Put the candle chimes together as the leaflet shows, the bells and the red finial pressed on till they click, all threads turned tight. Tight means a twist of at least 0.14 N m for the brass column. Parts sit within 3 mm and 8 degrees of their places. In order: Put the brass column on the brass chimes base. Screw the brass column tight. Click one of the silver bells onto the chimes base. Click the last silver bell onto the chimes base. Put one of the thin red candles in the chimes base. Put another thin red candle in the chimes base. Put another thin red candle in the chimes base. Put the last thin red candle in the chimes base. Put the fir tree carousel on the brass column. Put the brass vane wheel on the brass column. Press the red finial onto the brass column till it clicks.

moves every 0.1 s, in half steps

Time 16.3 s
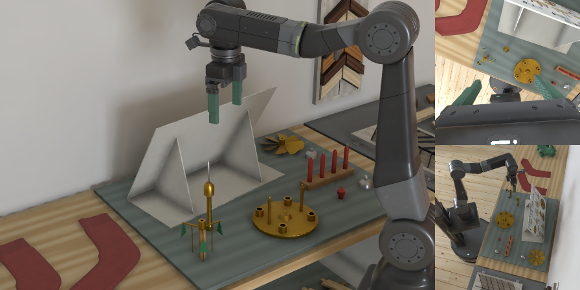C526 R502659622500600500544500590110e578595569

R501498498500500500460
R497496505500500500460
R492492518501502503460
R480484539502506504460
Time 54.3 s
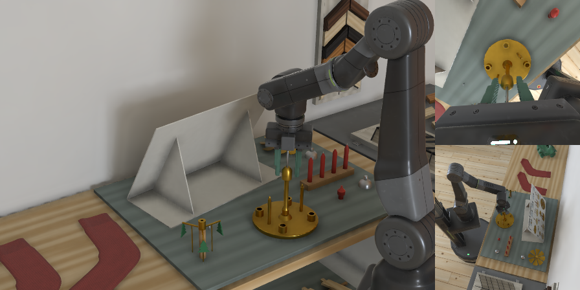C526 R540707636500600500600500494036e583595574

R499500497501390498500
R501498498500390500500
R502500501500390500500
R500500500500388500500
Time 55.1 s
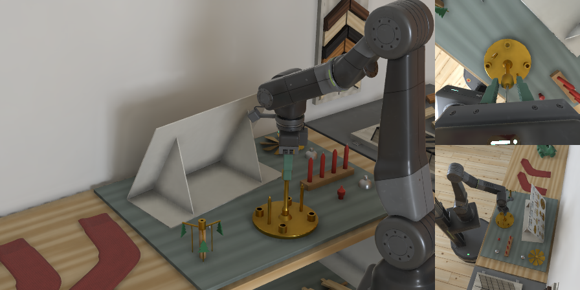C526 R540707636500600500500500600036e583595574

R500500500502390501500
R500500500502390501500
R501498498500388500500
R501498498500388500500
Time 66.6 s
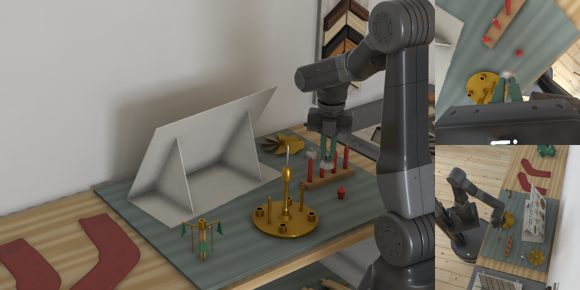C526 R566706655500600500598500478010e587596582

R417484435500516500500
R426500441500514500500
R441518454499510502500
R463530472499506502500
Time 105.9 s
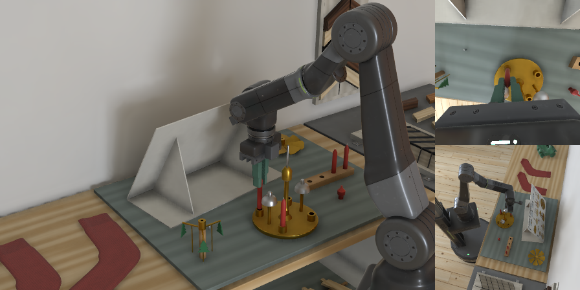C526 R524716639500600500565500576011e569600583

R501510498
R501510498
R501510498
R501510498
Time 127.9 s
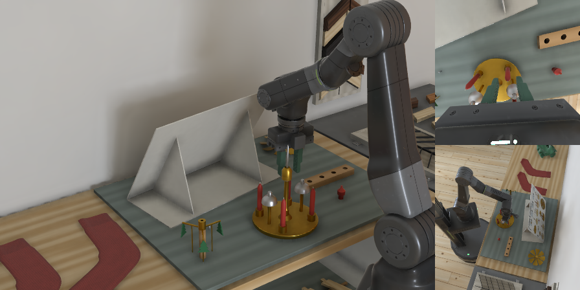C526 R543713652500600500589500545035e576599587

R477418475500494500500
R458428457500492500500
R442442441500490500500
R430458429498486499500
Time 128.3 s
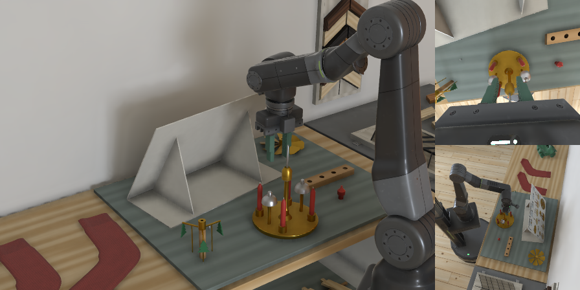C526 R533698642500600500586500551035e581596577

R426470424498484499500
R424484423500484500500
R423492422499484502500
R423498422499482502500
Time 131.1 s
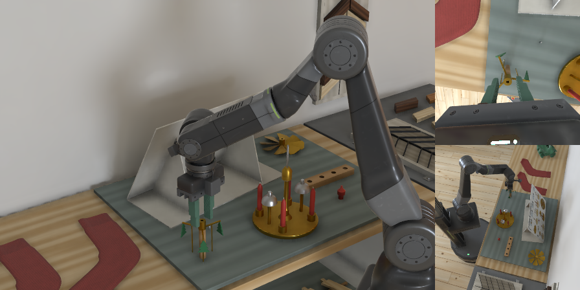C526 R488717597500600500565500576035e556602568

R503520499
hold
hold
hold
R502500501499500502464
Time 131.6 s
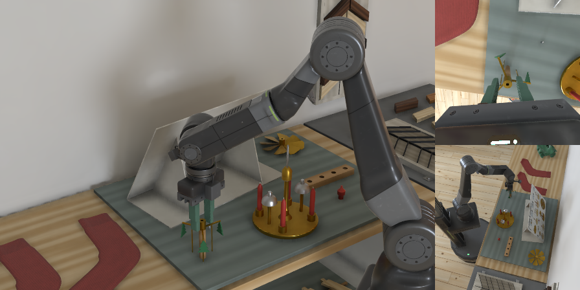C526 R488719597500600500565500576035e554603568

hold
R503498499500500500500
hold
hold
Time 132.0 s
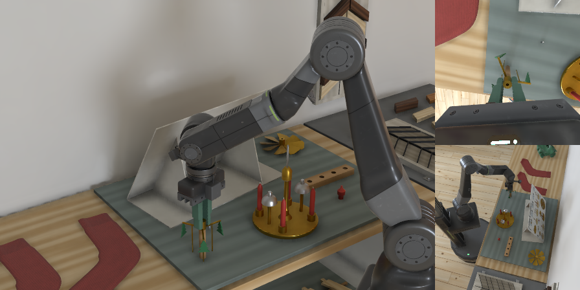C526 R488719597500600500565500576016e554603568

hold
R500488500
R500466500
R503440499
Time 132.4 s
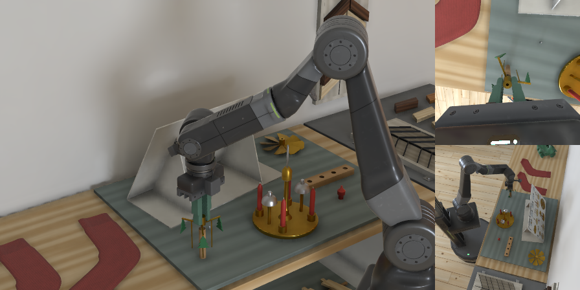C526 R488715597500600500565500576016e556602568

R504418500
R507402504
R510392506
R514390508
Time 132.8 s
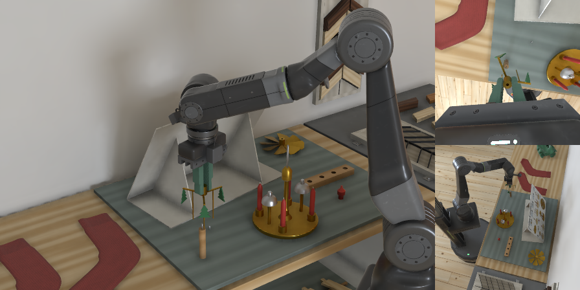C526 R489694598500600500565500576016e566598566

R519390511
R521392515
R526392520
R531396523
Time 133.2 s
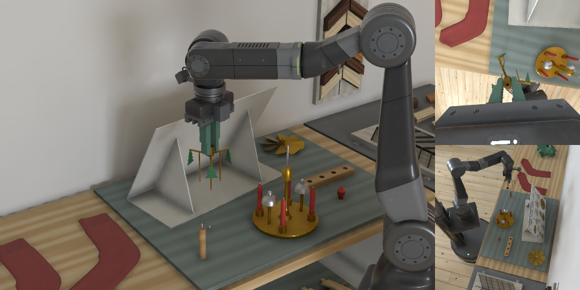C526 R494670601500600500565501576016e576595565

R536398526
R541402529
R548406533
R554410538
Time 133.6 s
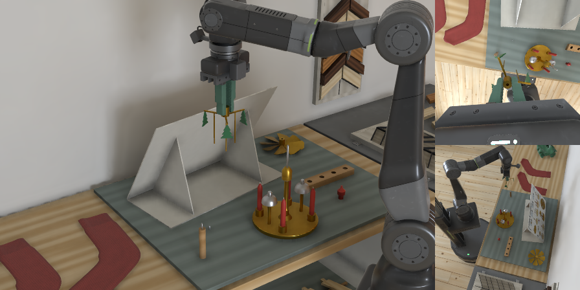C526 R503650608500600500565501576016e584594564

R560416544
R569430549
R577444554
R581466559
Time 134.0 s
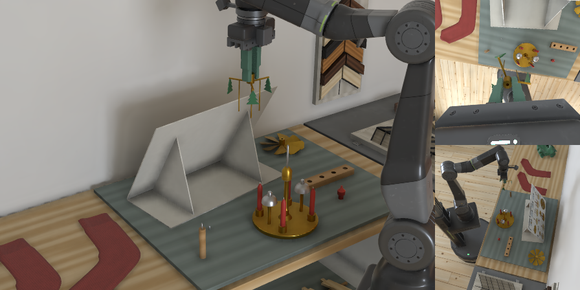C526 R518636619499600499565501576016e590594564

R585496561
R580530558
R570558550
R555582541
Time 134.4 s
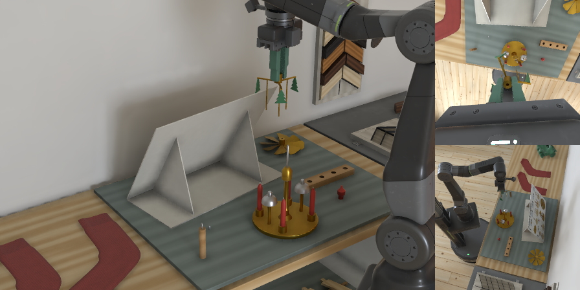C526 R534644631499600499565501576016e595593562

R542598531
R531606523
R521608515
R514606508
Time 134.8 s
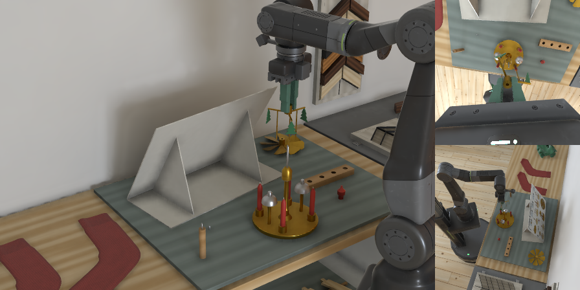C526 R540666635500600499565501576016e595593563

R507602504
R504586500
R503560499
R501530498
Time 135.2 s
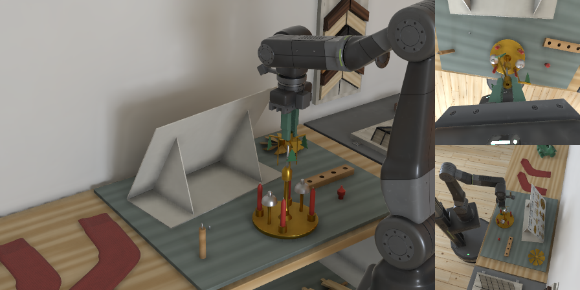C526 R540682636500600500565500576016e592593565

R498510499
hold
hold
R501498498
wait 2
R499500497
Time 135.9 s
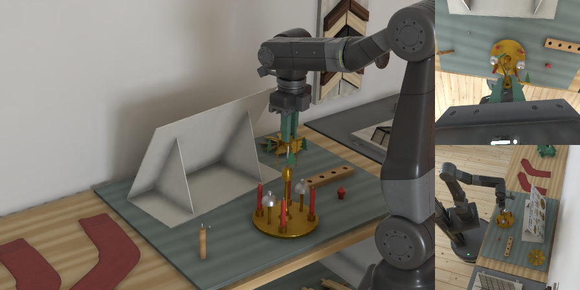C526 R540683636500600500565500576016e592593566

hold
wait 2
R500500500
R500504500
R500508500
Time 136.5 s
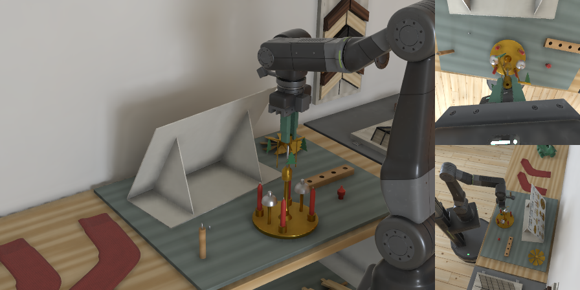C526 R540683636500600500565500576016e592593566

R500510500
R501510498
R501510498
R501510498
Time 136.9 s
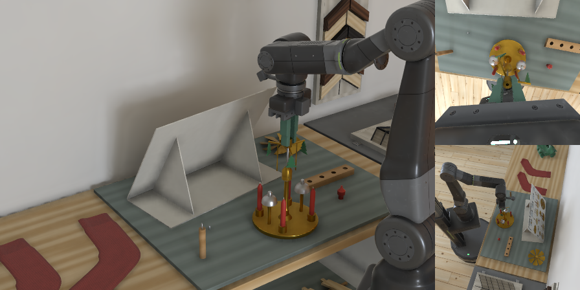C526 R540686636500600500565500576016e591594566

R500510500
R500510500
R501510498
R501510498
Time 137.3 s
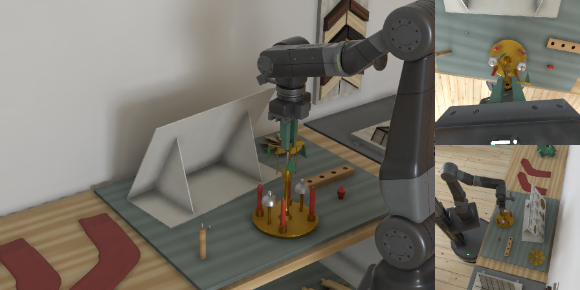C526 R540688636500600500565500576016e590594567

R501510498
R500512500
R500512500
R501510498
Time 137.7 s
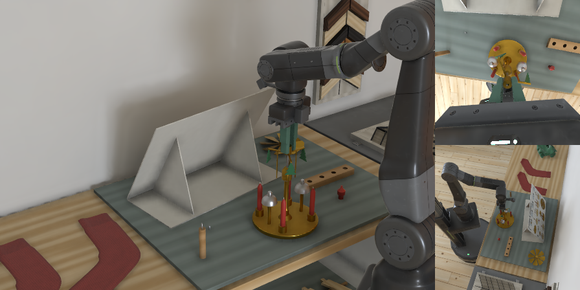C526 R540691636500600500565500576016e590594568

R501510498
R501510498
R500510500
R500510500
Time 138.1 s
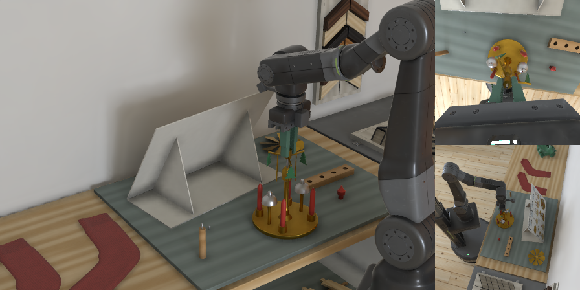C526 R540693636500600500565500576016e589594568

R501512498
R501512498
R501510498
R501510498
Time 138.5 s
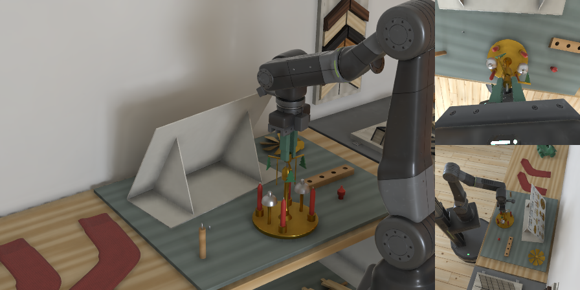C526 R540696636500600500565500576016e588594569

R500510500
R500510500
R500510500
R501510498
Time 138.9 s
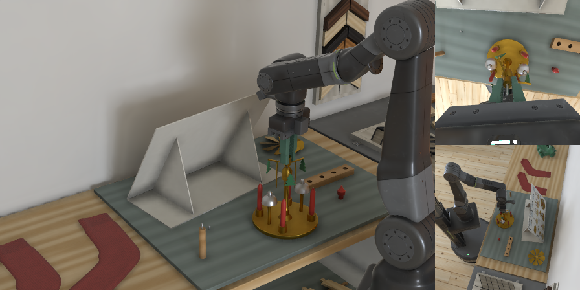C526 R540698636500600500565500576016e587594570

R501510498
R501508498
hold
hold
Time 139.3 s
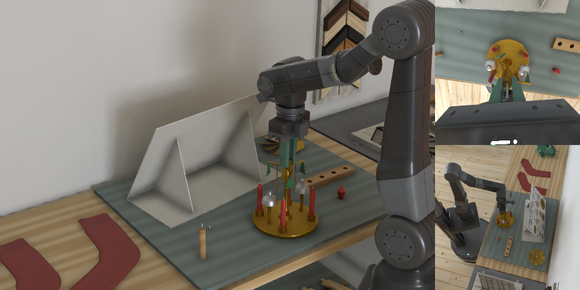C526 R540700636500600500565500576016e586594571

R501500498500500500520
hold
hold
hold
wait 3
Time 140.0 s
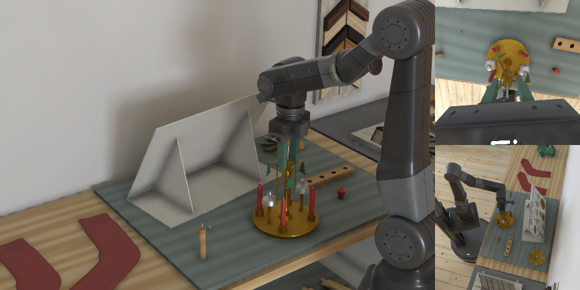C526 R540700636500600500565500576036e586594571

R500500500
R500496500
R500476500
R500450500
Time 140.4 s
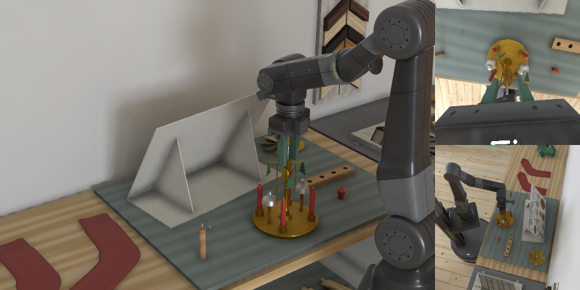C526 R540697636500600500565500576036e587594570

R500424500502498501500
R501408505503496502500
R503398518502496504500
R504398533502496504500
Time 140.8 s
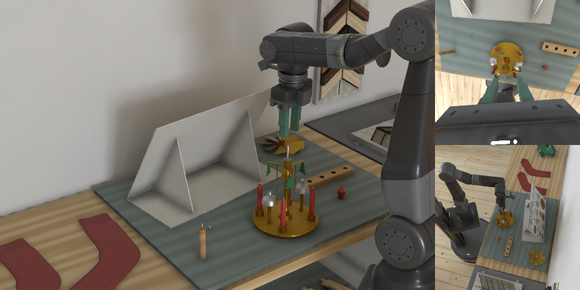C526 R540677639498600501563500577036e593593565

R507410555504496505500
R509428575504496505500
R515456594504496505500
R515484606504494505500
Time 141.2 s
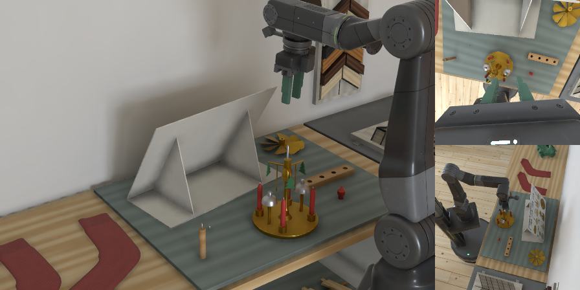C526 R543664655494600504561501579036e590594570

R514510610506494506500
R514528608506494506500
R514540603508494507500
R513548600507494508500
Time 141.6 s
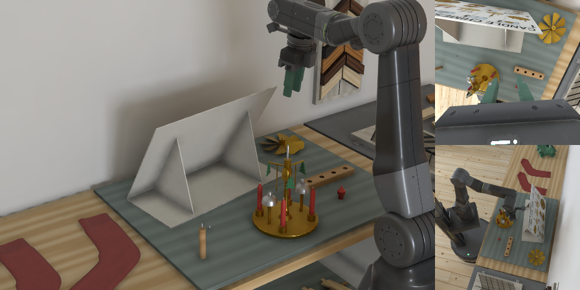C526 R545670678489599507557500582036e583597586

R514552596507494508500
R512558595507492508500
R509562591507492508500
R509566588507494508500
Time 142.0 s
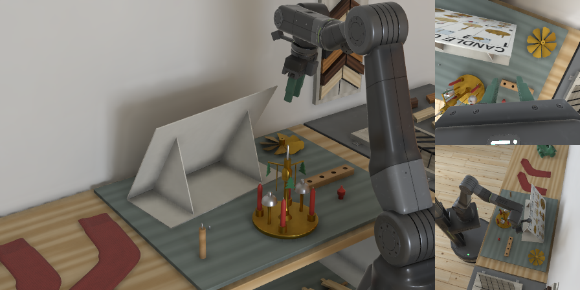C526 R548683699482598510552501585036e579604603

R510568587507494508500
R511568585508494507500
R508570581508494507500
R506574580505494507500
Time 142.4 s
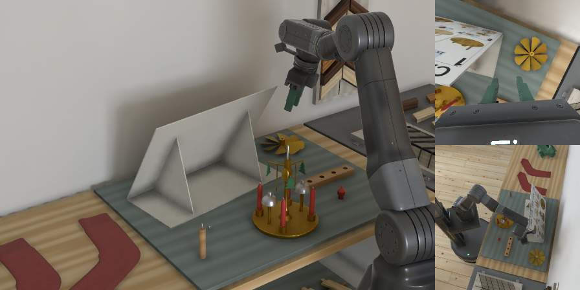C526 R550698717476596513548500588036e577613619

R506576580505494507500
R506578577503496506500
R504580572504496505500
R503582571504496505500
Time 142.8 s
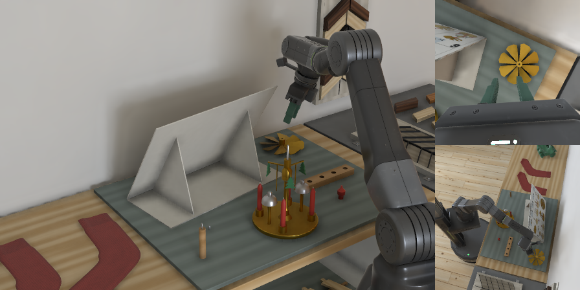C526 R551715734472595513545501590036e576628636

R499580562504498505500
R497574549504498505500
R495554529
R492534514
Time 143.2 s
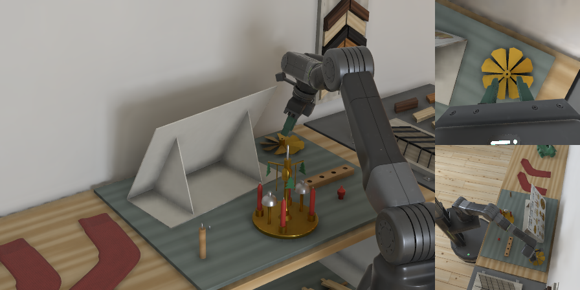C526 R550729744469594514543500590036e575641647

R495516501
hold
hold
hold
hold
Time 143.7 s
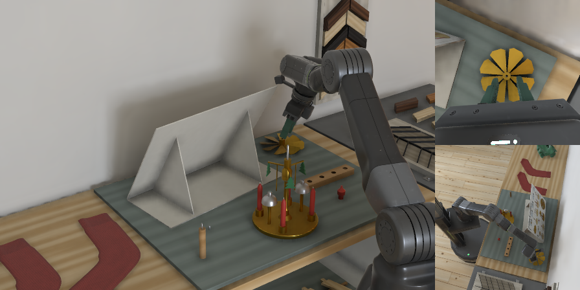C526 R549731744469594515543500590036e575643648

R496510500
R490524501
R488532500
R491526499
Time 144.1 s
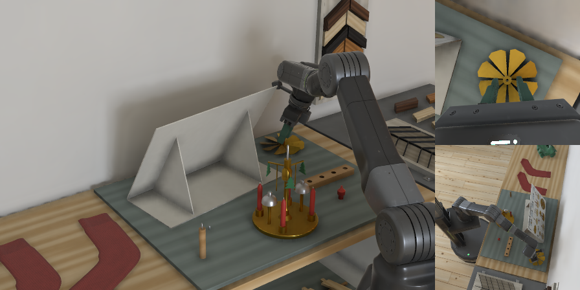C526 R547736745469594515543500590036e573645649

R496514500
hold
R501498498
hold
R502498497500500500464
hold
R501496498
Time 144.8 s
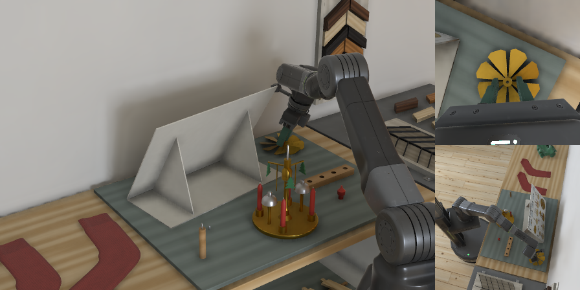C526 R547737745469594515543500590036e573647650

hold
hold
hold
hold
R501486498
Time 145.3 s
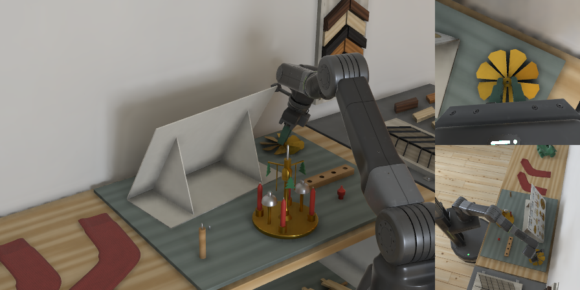C526 R547737745469594515543500590016e573647650

R500470496
R506444482
R510424467
R516414449
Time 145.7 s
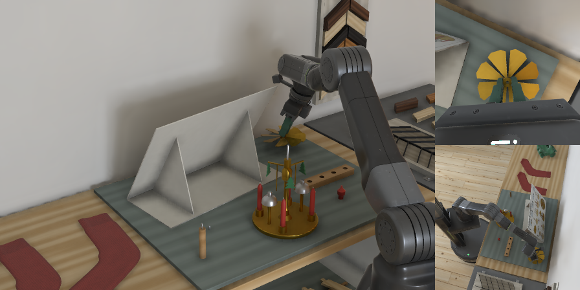C526 R548727742469594515543500590016e574639645

R519418432
R519426421
R517430415499500502500
R513436410
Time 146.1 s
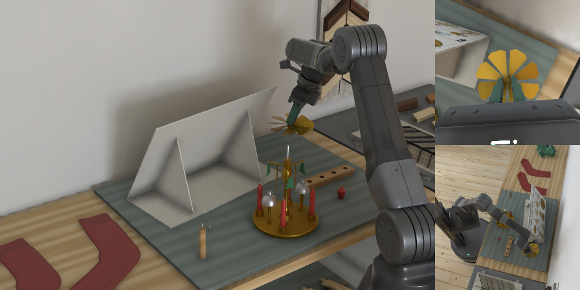C526 R552711726469594515544500590016e578622631

R512440408
R509444406498502499500
R505444404
R502446402
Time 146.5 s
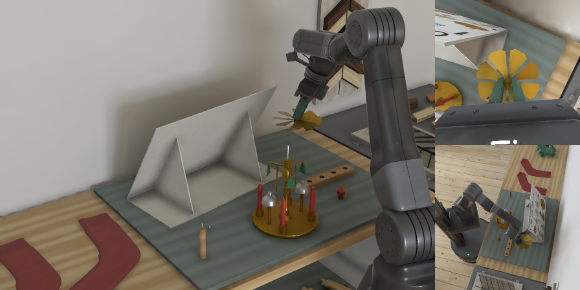C526 R554699707469594515545500589016e582608612

R500450401500500500500
R496452400
R493454401
R491456400498502499500
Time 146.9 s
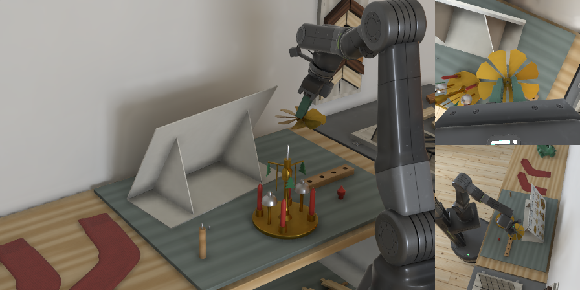C526 R553689686469594516545500589016e586599592

R488458398
R483460398
R479464397
R475468400
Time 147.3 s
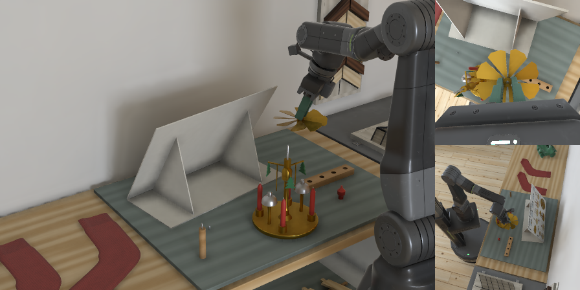C526 R550681665470594516546500589016e592594571

R472472398
R467478397
R464484403
R467500421
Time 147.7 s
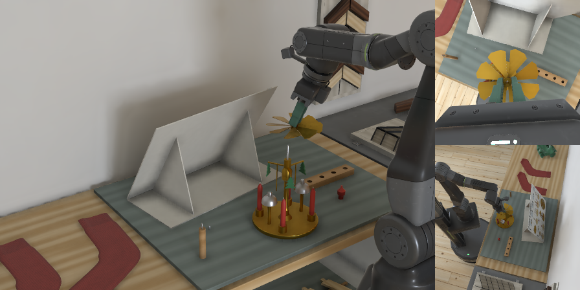C526 R543676643470594516546500589016e602593555

R475516444
R485526470
R494526490500502500500
R498516499
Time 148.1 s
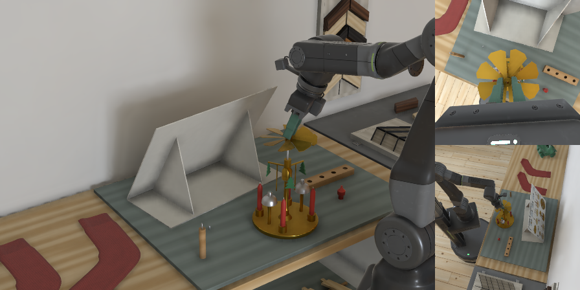C526 R540681636470594516546500589016e605594553

hold
hold
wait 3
R497500501
hold
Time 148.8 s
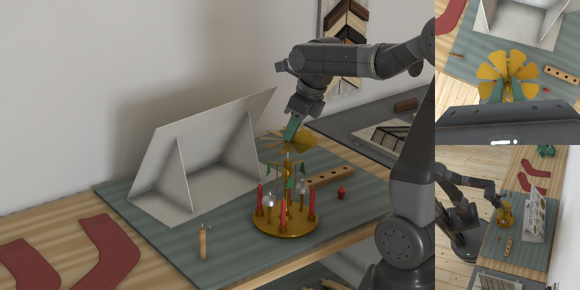C526 R540681636470594516547500588016e604593553

hold
hold
hold
R503502499
R503506499
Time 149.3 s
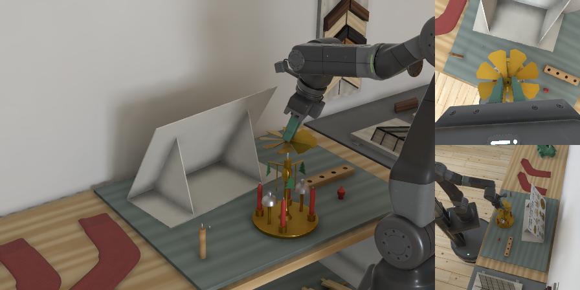C526 R540682636470594516547500588016e604593553

R501508498
R500510500
R500510500
R500510500
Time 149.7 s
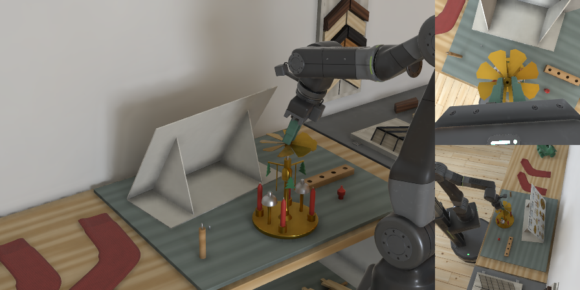C526 R540684636470594516547500588016e604593554

R501510498
R501512498
R500512500
R500510500
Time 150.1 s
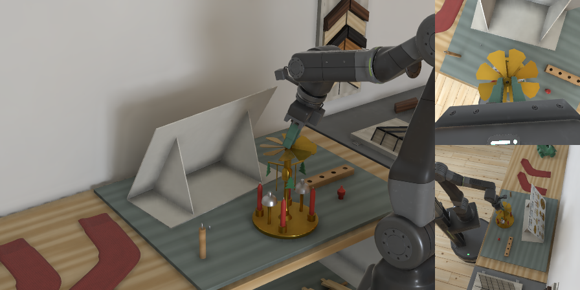C526 R540687636470594516547500588016e603593555

R500510500
R500510500
R500510500
R500510500
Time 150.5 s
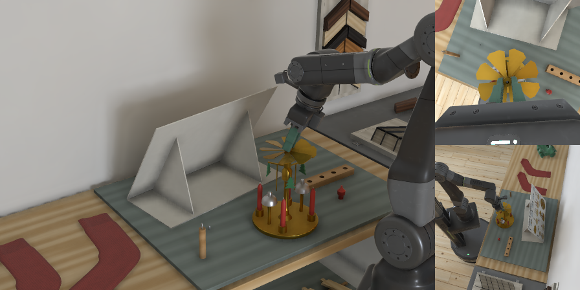C526 R540689636470594516547500588016e602593556

R500510500
R500510500
R501510498
R500510500
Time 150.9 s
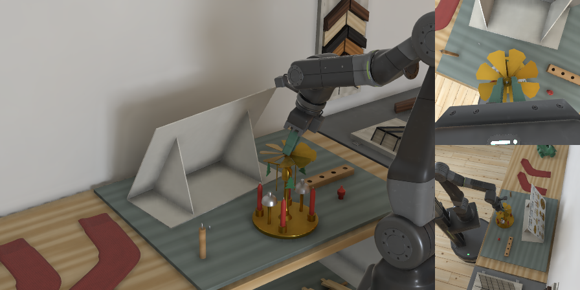C526 R540691636470594516547500588016e601593556

R500510500
R500510500
hold
R501502498
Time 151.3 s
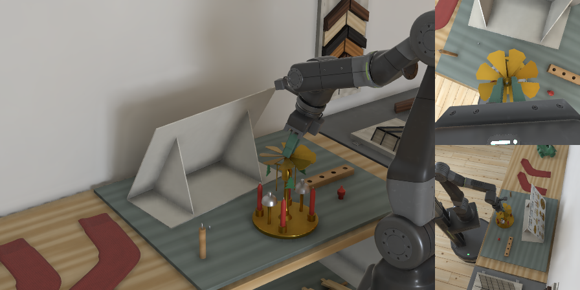C526 R540692636470594516547500588016e601593557

hold
hold
R500504500500500500526
hold
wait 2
